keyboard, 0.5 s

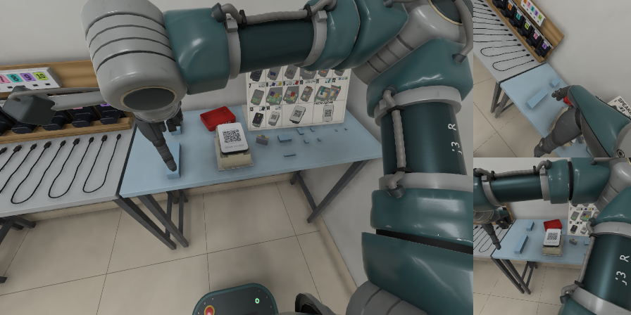R -149 261 252, 0 100 0, -46 0 89, 96, tips 15 -12 123, 23 106 124, 6 106 125, -10 40 66, -21 39 60. Base. Camera 496, 0 77 64, 100 0 0

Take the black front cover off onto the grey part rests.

> d34 f15 w56 q21
